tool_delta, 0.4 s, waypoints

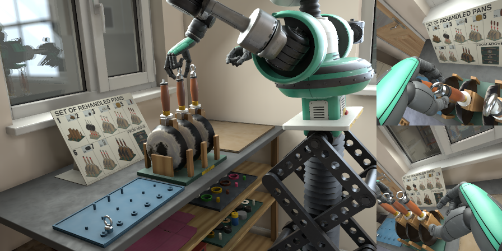R 187 107 1472, -50 47 -72, -82 0 57, 21, tips 14 22 125, 15 72 126, 6 43 74, -10 40 66, -22 39 59. L -40 129 1276, 1 100 2, 99 -2 13, 26, tips 15 -26 124, 24 -67 125, 6 -67 125, -10 -40 66, -22 -39 60. Base. Camera 490, -1 25 97, 100 6 0

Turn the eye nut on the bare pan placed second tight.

R500500500t500500500i500500500m500500500r500500500l500501500 L500499500501499400496t500496500i500502499m500501500r500500499l500500500 B500500500
